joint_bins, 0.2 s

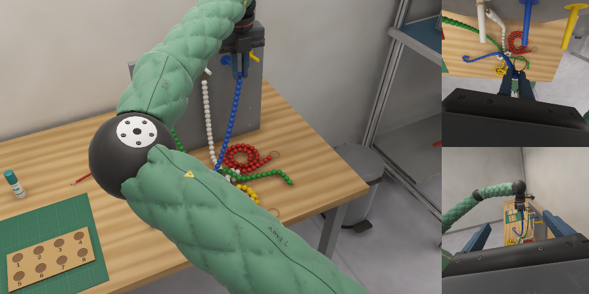R joints 38 53 19 117 -65 75 -15, 603 -443 528, 48 87 -7, 88 -48 3, 110. L joints 109 12 -94 81 -70 95 37, 797 -131 322, -4 2 -100, -52 -86 1, 14. Torso joints 593. Camera 236 500 859, 52 -51 -68, -72 -69 -3

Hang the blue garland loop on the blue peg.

128 128 128 128 128 128 128 255 128 126 127 126 129 129 131 1 128
